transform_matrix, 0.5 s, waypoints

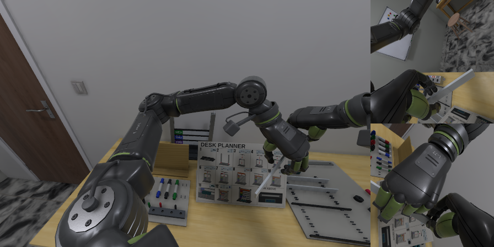R 528 124 422, 31 5 -95, -2 100 5, 0, tips 15 40 124, 24 53 125, 6 54 125, -10 43 56, -22 42 51. L 439 122 386, 33 0 -94, -2 100 -1, 22, tips 15 -28 125, 24 -65 125, 7 -65 125, -10 -40 66, -21 -39 60. Base. Head 53 31. Camera 78 74 675, 51 68 -52, 80 -60 0
right matrix: -0.949 -0.020 0.314 0.528 -0.004 0.999 0.052 0.124 -0.314 0.048 -0.948 0.422; gripper: 0.000; thumb: 0.015 0.040 0.124; index: 0.024 0.053 0.125; middle: 0.006 0.054 0.125; ring: -0.010 0.043 0.056; little: -0.022 0.042 0.051
left matrix: -0.944 -0.017 0.329 0.439 -0.019 1.000 -0.001 0.122 -0.329 -0.007 -0.944 0.386; gripper: 0.022; thumb: 0.015 -0.028 0.125; index: 0.024 -0.065 0.125; middle: 0.007 -0.065 0.125; ring: -0.010 -0.040 0.066; little: -0.021 -0.039 0.060
base: 0.000 0.000 0.000
head: 0.924 0.549

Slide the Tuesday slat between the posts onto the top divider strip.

right matrix: -0.950 -0.020 0.313 0.529 -0.004 0.999 0.052 0.124 -0.313 0.048 -0.948 0.422; thumb: 0.022 0.087 0.093; index: 0.016 0.025 0.109; middle: 0.004 0.027 0.106; ring: -0.010 0.042 0.056; little: -0.021 0.041 0.052
left matrix: -0.944 -0.018 0.330 0.439 -0.019 1.000 0.000 0.122 -0.330 -0.006 -0.944 0.386; gripper: 0.004; thumb: 0.015 -0.039 0.125; index: 0.024 -0.057 0.125; middle: 0.007 -0.056 0.125; little: -0.021 -0.039 0.059
